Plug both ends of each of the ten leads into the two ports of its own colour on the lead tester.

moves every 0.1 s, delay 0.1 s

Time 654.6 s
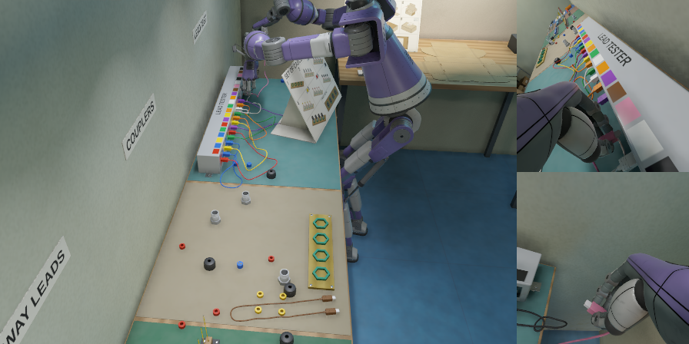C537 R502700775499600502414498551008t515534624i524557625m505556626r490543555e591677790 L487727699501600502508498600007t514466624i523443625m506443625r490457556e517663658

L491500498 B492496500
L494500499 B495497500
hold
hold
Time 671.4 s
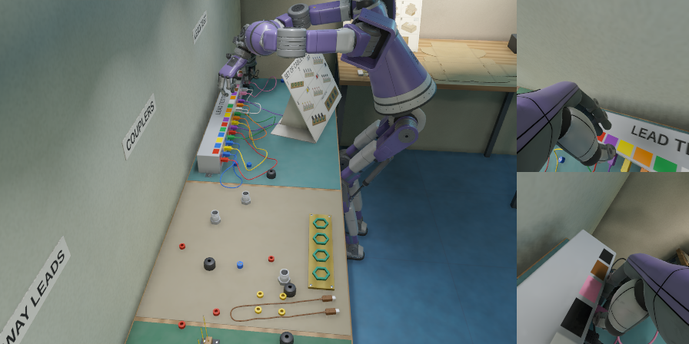C537 R485727728500600500510500599007t513534624i522557625m505556625r490543555e543658739 L470696640499600500572501570020t515471625i524436626m506436626r490460566e524630594

hold
hold
R492500501t503514496i500494498m500493497
R494500501t501500500i501500500m500499500
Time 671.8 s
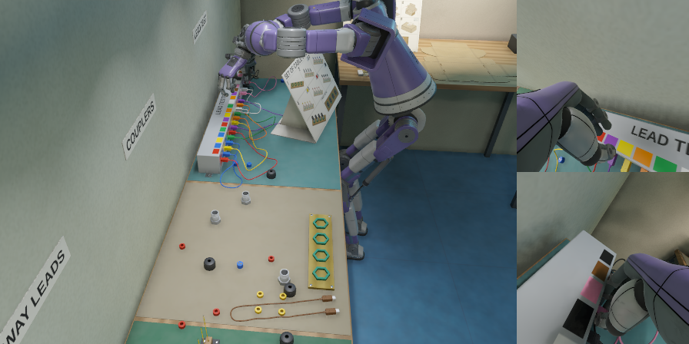C537 R485727728500600501510499599007t512534624i521557625m505556625r490543555e543658739 L470696640499600500572501570020t515471625i524436626m506436626r490460566e524630594

R497500501t500499500i500501500m500501500
R501500500499499500500t500499500i500502500m500502500
R505501500t500499500i500502500m500502500
R509502500499500499500t500498500i500503500m500502500
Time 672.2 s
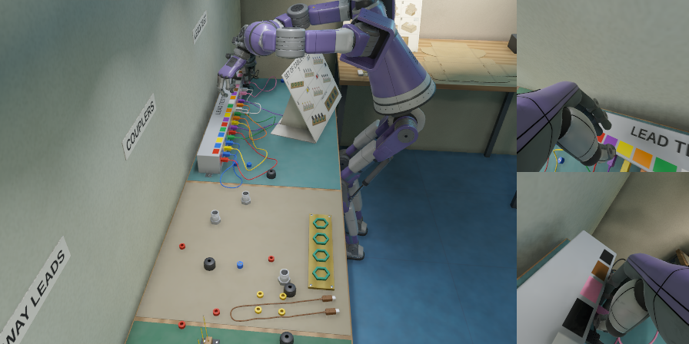C537 R485727728499600500510500600012t512532624i521560626m505559626r490543555e544658742 L469696640499600500572500570020t515471625i524436626m506436626r490460566e524630594

R509503500500501499500t502496500i501505500m500505500r500499504e501498505
R506502499i502504500m501505500r500497506
Rt503499500r500497507
Rr500499506
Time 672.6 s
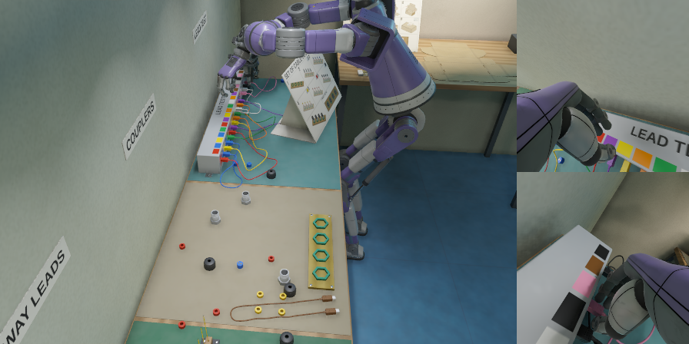C537 R488727727500600500511500599020t514529624i523564626m506564626r490540561e544657743 L469696640499600500572500570020t515471625i524436626m506436626r490460566e524630594

Rr500500504
Rr500501503
Rt504506501i498495500m498493500r500500502
Rt504508501m498490497r500500501
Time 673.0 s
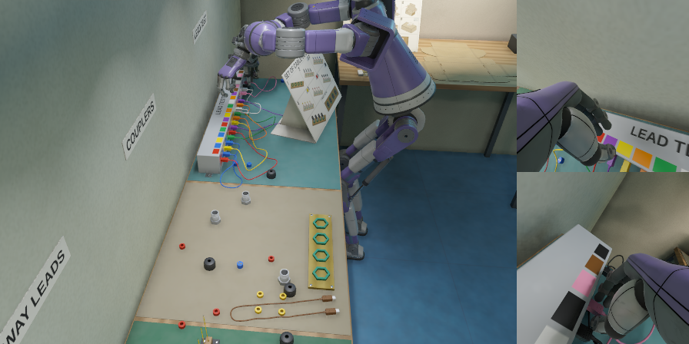C537 R488727727500600500510500599018t515530624i523563626m506563626r490540566e544657743 L469696640499600500572500570020t515471625i524436626m506436626r490460566e524630594

Ri498495500m499490496
Rt502507500i499495500m500489495
Rt503509499i500495500
Rt504512497i500495499
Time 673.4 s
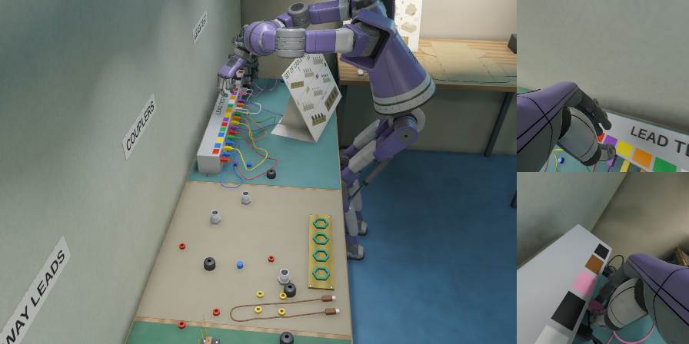C537 R488727727500600500510500599006t518534626i521559626m504552622r490540566e544657743 L469696640499600500572500570020t515471625i524436626m506436626r490460566e524630594

Rt503511497i500492499
R500500501t502508497i500492498
Rt501506498
Rt501506497
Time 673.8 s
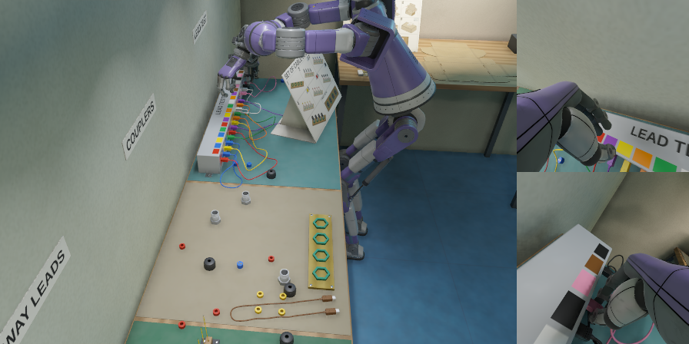C537 R488727728500600500510500599005t519533626i522557627m504550622r490540566e544657743 L469696640499600500572500570020t515471625i524436626m506436626r490460566e524630594

hold
hold
hold
R499500500
